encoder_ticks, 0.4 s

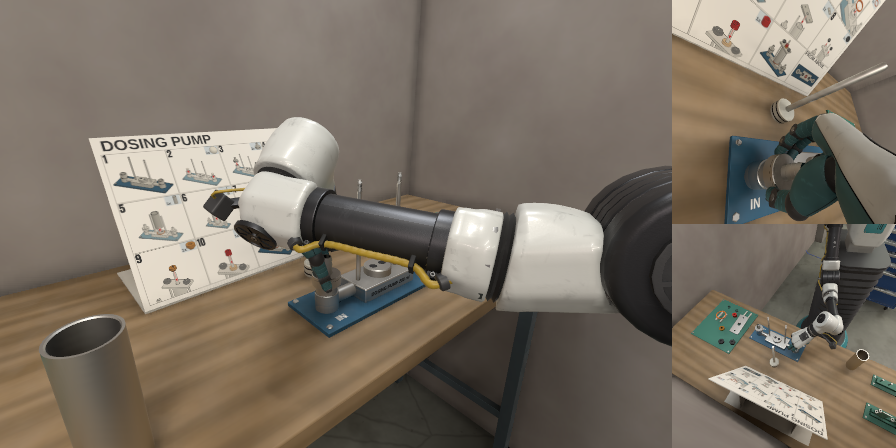R joints 26 -4 68 -42 -83 53, 517 -304 886, -20 -15 -97, 57 -82 1, 36, tips 14 20 124, 24 70 125, 6 72 126, -10 43 56, -22 42 51. Torso joints 443. Base. Camera 282 106 1133, 43 -84 -33, -89 -46 -1
2339,2001,2825,1569,1101,2651,36,14,20,124,24,70,125,6,72,126,-10,43,56,-22,42,51,443,0,0,2048

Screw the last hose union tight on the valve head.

2401,2000,2724,1554,1021,2811,21,19,48,116,21,54,121,5,55,120,-10,42,56,-22,42,51,443,0,0,2048
